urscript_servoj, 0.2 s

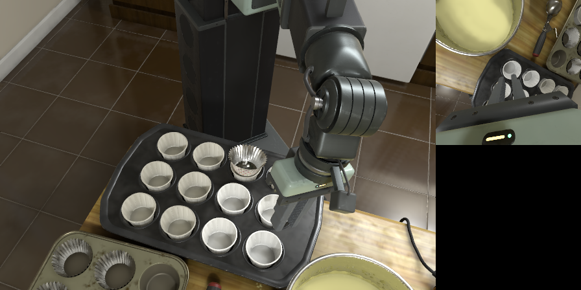R joints 24 96 -10 -87 -19, 608 -296 128, -2 -18 -98, -8 -98 18, 17. Torso joints 789. Camera 846 -535 729, -56 27 -78, 44 90 0
servoj([0.4173, 0.096, -0.1756, -1.5172, -0.3270])
rq_move(214)
set_torso([0.789])

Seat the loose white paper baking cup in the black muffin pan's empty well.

halt
